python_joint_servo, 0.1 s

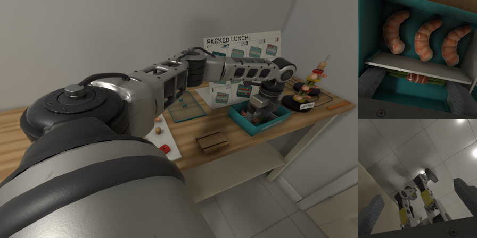R joints 150 64 -121 117 -58 101 -101, 329 -279 268, 0 0 -100, -50 -87 0, 110. L joints 81 36 -86 62 84 -86 111, 567 276 21, 0 0 -100, 100 -9 0, 92. Torso joints 397. Base. Head 59 43. Camera 82 71 416, 38 63 -68, 86 -51 0
right.servo_j([2.611, 1.111, -2.107, 2.042, -1.009, 1.758, -1.755])
right.gripper.move(0.110)
left.servo_j([1.418, 0.633, -1.498, 1.081, 1.468, -1.493, 1.931])
left.gripper.move(0.092)
torso.move(0.397)
base.move(0.000, 0.000, 0.000)
head.move(1.034, 0.743)

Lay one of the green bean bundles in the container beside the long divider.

left.gripper.move(0.095)
